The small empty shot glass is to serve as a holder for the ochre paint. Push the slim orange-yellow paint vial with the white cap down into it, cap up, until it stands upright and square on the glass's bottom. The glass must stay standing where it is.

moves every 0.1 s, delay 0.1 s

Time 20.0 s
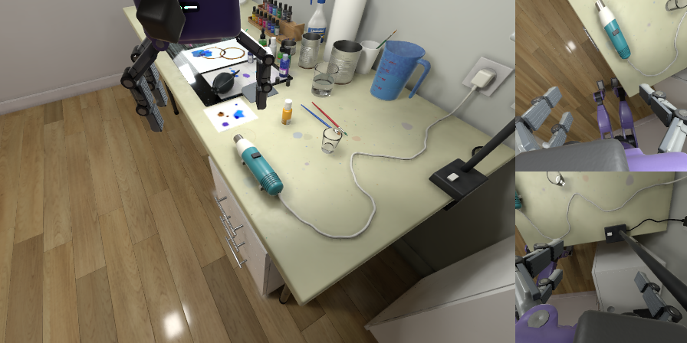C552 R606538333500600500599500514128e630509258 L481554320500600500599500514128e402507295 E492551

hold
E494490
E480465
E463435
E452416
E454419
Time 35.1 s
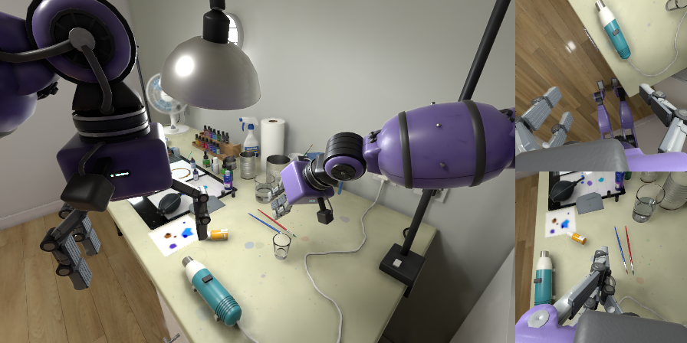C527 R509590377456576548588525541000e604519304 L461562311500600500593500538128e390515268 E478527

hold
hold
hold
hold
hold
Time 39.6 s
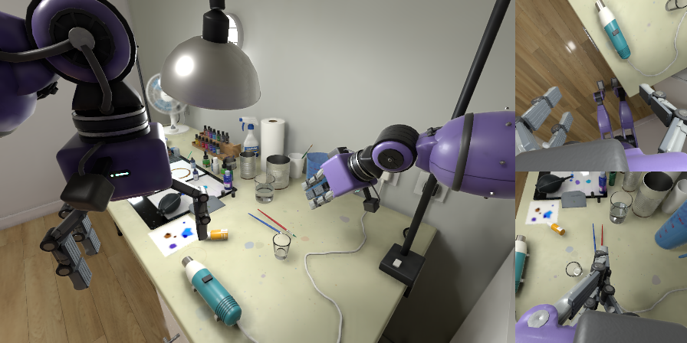C527 R532587382456573552584514553000e619530293 L461562311500600500593500538128e390515268 E478527

R484508496499493501500e498517508
R481508495499493501500e496513509
R479507494500492501500e495511509
R477505494500492501500e494511510
R475506493499492501500e494512511
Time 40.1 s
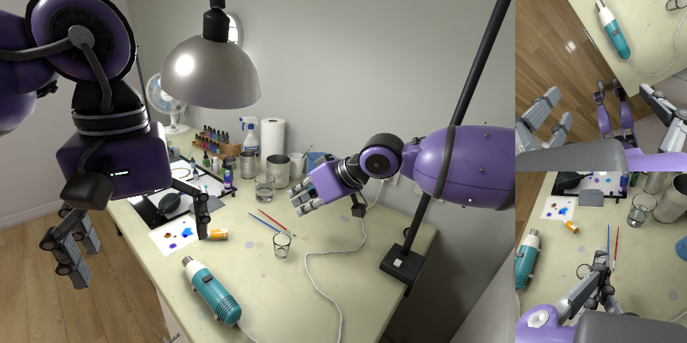C527 R521590379448573544575516564000e617537298 L461561311500600500593500537128e390515268 E478527

R474504493500491501500e493510511
R474503492501490500500e491507513
R474504490500491500500e491507512
R474501491500491500500e490505512
R475501491501491500500e488503513
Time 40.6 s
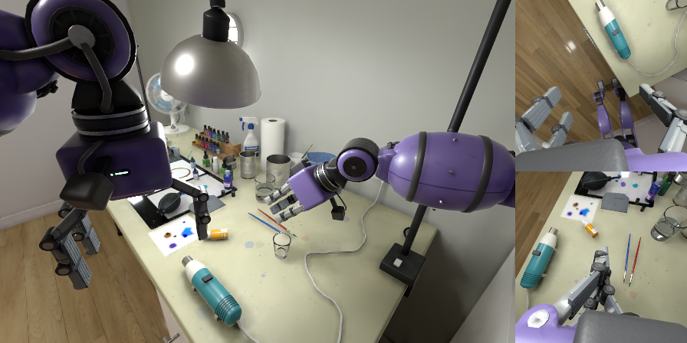C527 R506593374441573534563516576000e612542305 L461562311500600500593500538128e390515268 E478527

R476499491501491500500e490501511
R478501490500492499500e488502512
R480499492501493499500e490499510
R481499492501493499500e491499509
R483499492501493499500e490499509
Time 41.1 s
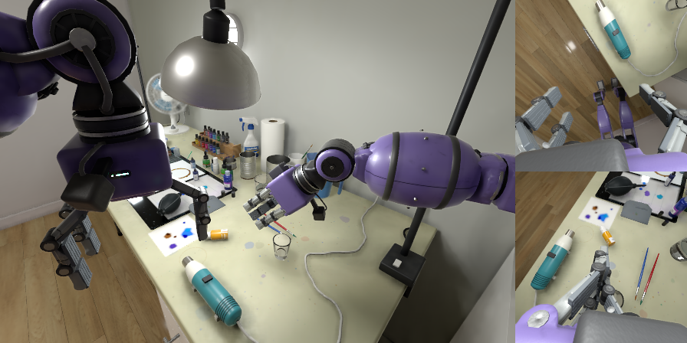C527 R494593370437573526550513585000e605543311 L461562311500600500593500538128e390515268 E478527

R486498494502494499500e492498507
R488499494501495499500e492499507
R490499494501496500500e494499505
R492499496501497500500e496499503
R494498497500497500500e496499503
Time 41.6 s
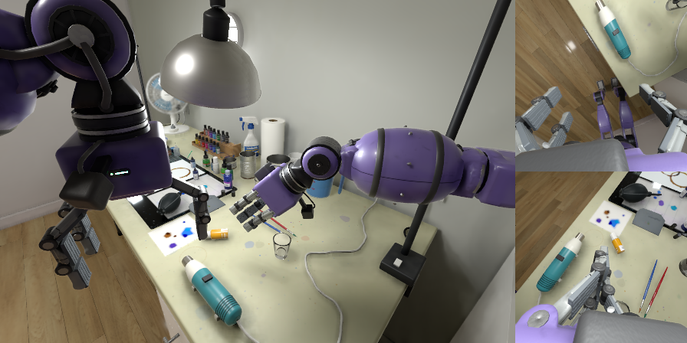C527 R487592367436574522543510590000e602542315 L461562311500600500593500538128e390515268 E478527

R497500498500498499500e496498503
R498502499
hold
hold
hold
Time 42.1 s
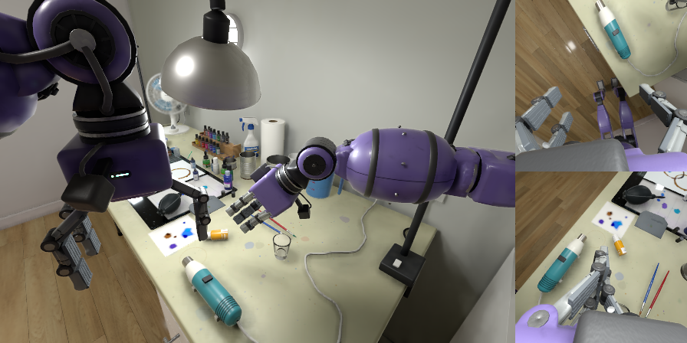C527 R486592366436574521541510591000e601542315 L461562311500600500593500537128e390515268 E478527

hold
R493502506499499499540
R485505512498497498500
R476508519497495496500
R471509525496494495500
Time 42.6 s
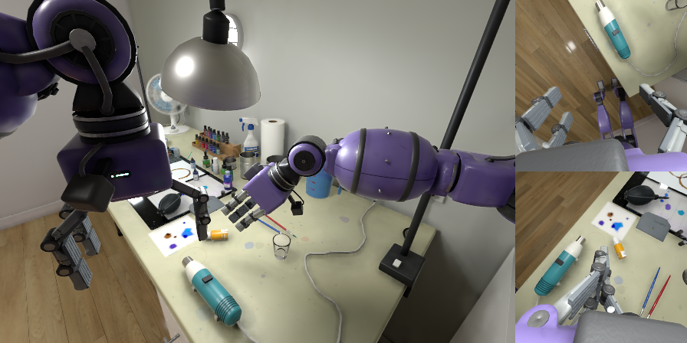C527 R480594371438577516537511592000e593547321 L461562311500600500593500538128e390515268 E478527

R467511527494492493500
R465512528494491492500
R465514528495491492500
R468519526496492493500
R476526519497495495500e449506509
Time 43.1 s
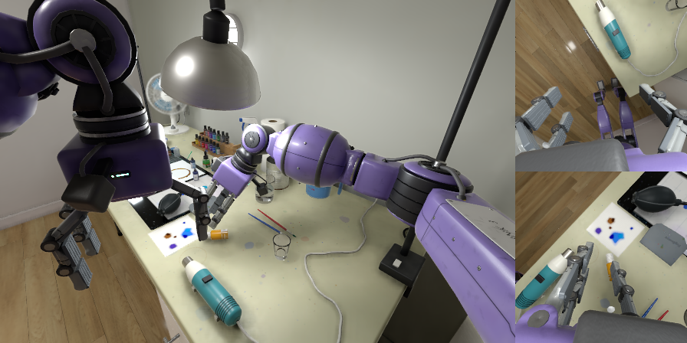C527 R462602386448585496523518596040e558555334 L461562311500600500593500538128e390515268 E478527

R484530513
R492526508
R498520504
R501511502
hold
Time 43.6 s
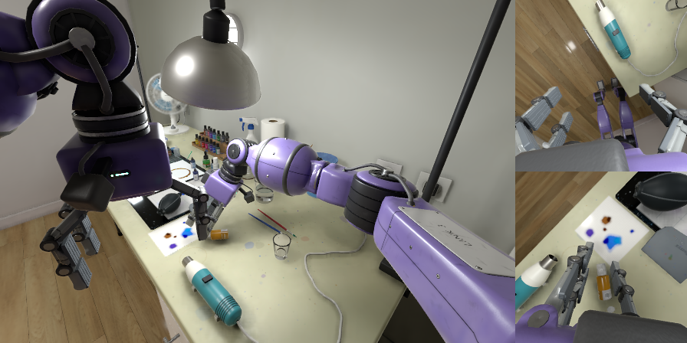C527 R457614390450586495522519596040e549559334 L461562311500600500593500538128e390515268 E478527

R500500500500500500500
hold
hold
R499506500500499500500
R499513501500498500500
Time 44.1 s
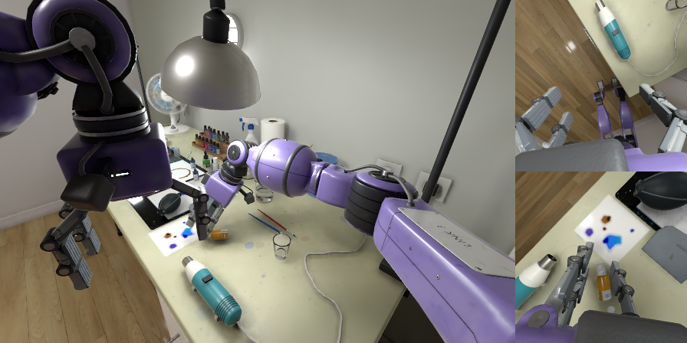C527 R457615390450586494521519596040e548560334 L461562311500600500593500538128e390515268 E478527

R499514500
R500511501
R499509500
R499508500
R500505500
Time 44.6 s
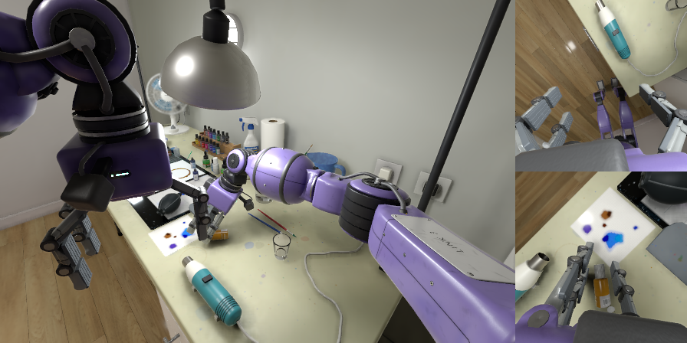C527 R456621390450586494520519596040e546563334 L461562311500600500593500537128e390515268 E478527

hold
hold
R501500500500500500479
R500500500
hold
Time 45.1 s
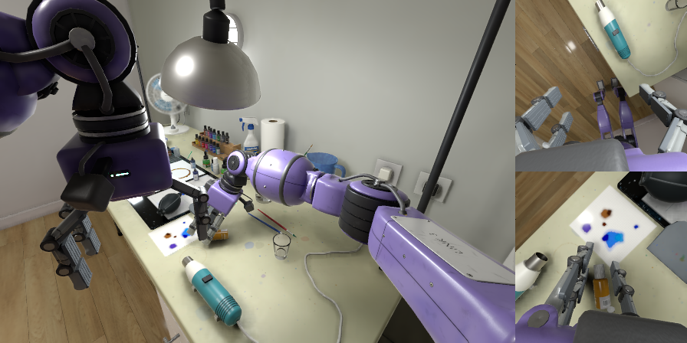C527 R456622390450586494520519596040e547563334 L461562311500600500593500538128e390515268 E478527

hold
hold
hold
hold
hold
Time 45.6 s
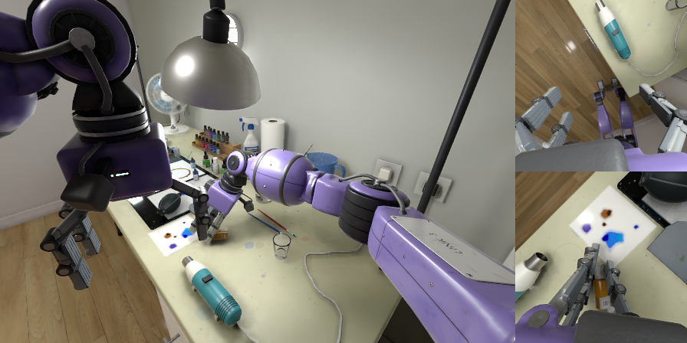C527 R456622390450586494520519596020e546563334 L461562311500600500593500538128e390515268 E478527

R500500500500500500497
R500500500500500500509
hold
hold
hold
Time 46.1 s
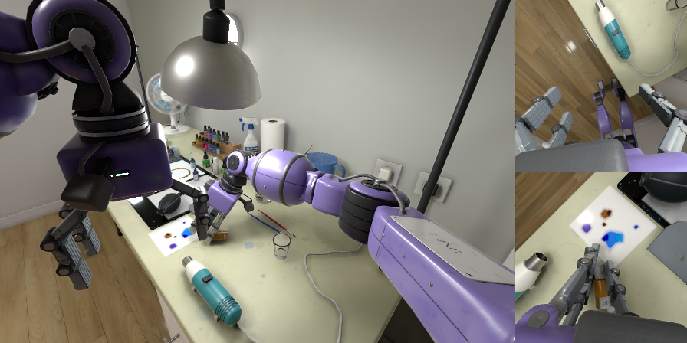C527 R456622390450586494520519596020e546563334 L461562311500600500593500538128e390515268 E478527

hold
hold
R501493500
R502487500
R503484501
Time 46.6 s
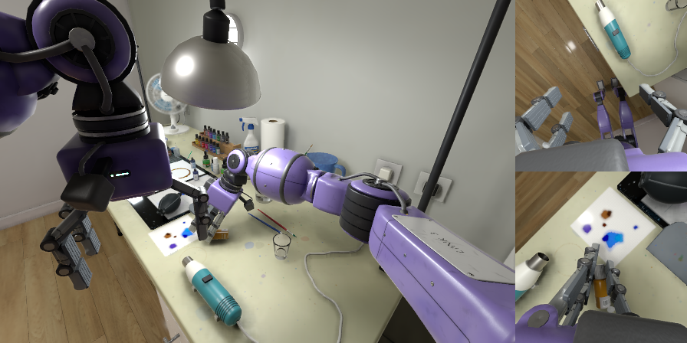C527 R457619390450586494520519596020e547562334 L461562311500600500593500538128e390515268 E478527

R504485500
R505485501
R506485501e507489501
R507486501
R509487501
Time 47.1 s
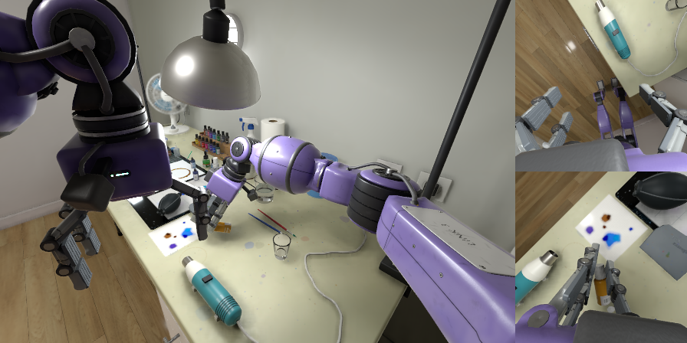C527 R460611390450586494520519596020e551557335 L461562311500600500593500538128e390515268 E478527

R510488501
R511490501
R511492501
R510493501
R506496501
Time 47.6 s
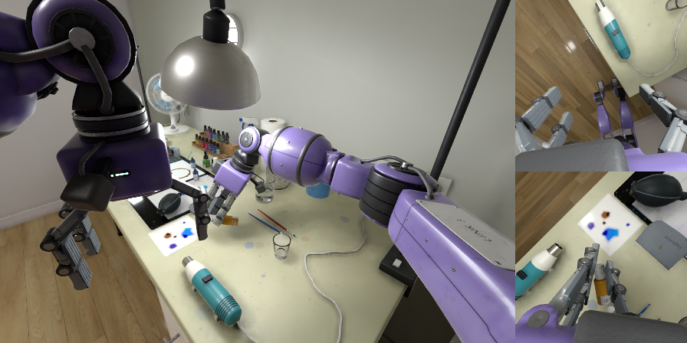C527 R466605391450586494520519596019e556555334 L461562311500600500593500538128e390515268 E478527

R502499501
R500500500
hold
hold
R501500501499500503500
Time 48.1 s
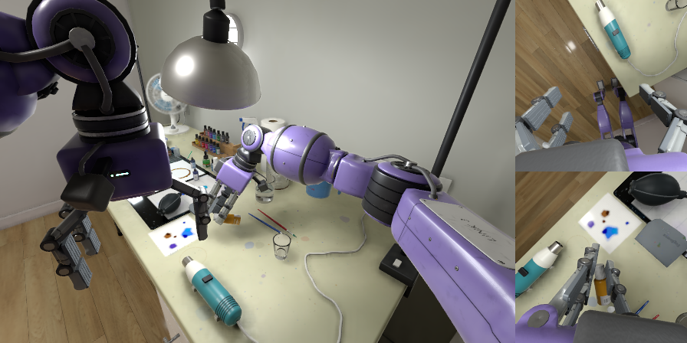C527 R466605391450586494520519596019e556555334 L461562311500600500593500538128e390515268 E478527

R503500501496500509500
R505502502495500514500
R504503502494500515500
R502503500494500514500
R501503500495500514500
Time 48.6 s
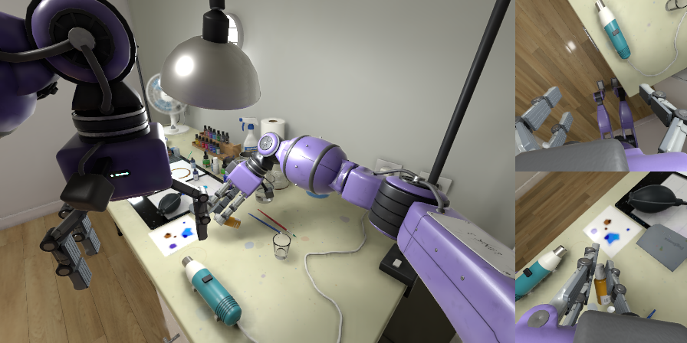C527 R468606392431571486514532594019e560563332 L461562311500600500593500538128e390515268 E478527

R501505500496500512500
R501509500497500507500
R500508500498500503500
hold
R500500500500500500500
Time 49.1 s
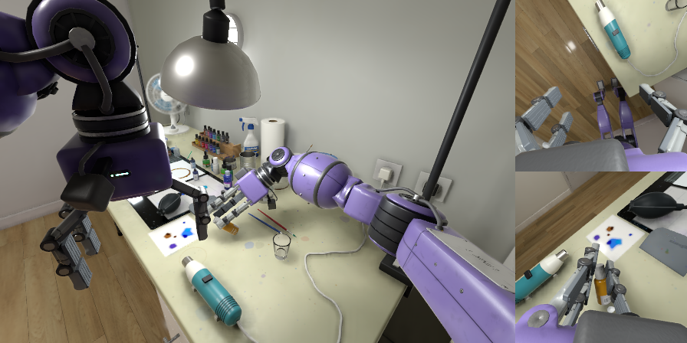C527 R468609392423561483509538592019e560569331 L461562311500600500593500538128e390515268 E478527

hold
hold
R500501500500500500529
hold
hold
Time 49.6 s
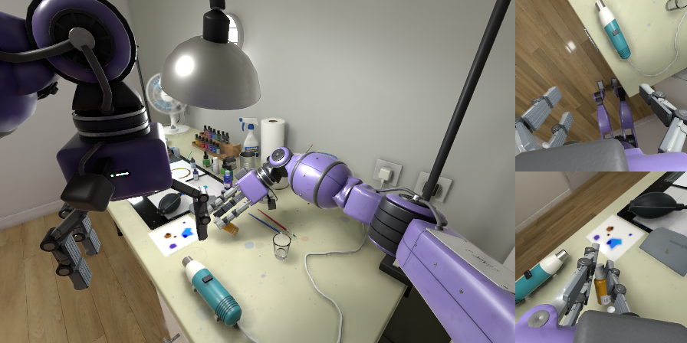C527 R468609392423561483509538592019e560569331 L461562311500600500593500537128e390515268 E478527

hold
hold
hold
hold
hold
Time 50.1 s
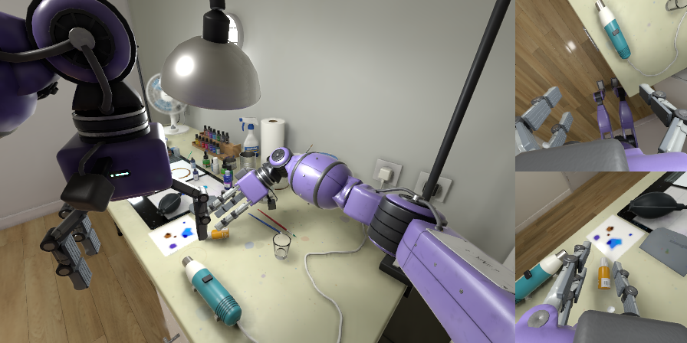C527 R468609392423561483509538592049e560569331 L461562311500600500593500538128e390515268 E478527

hold
hold
hold
R494502499502500494491
R489504498503500487500e490484506
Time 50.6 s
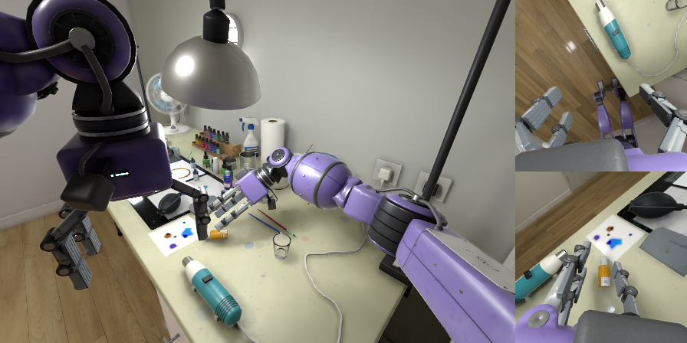C527 R467610392425564483511537592049e559568331 L461562311500600500593500538128e390515268 E478527

R487504498504500484500e486480507
R490504499504501484500
R491504499504501484500
R493504499504500484500
R492504499504500484500
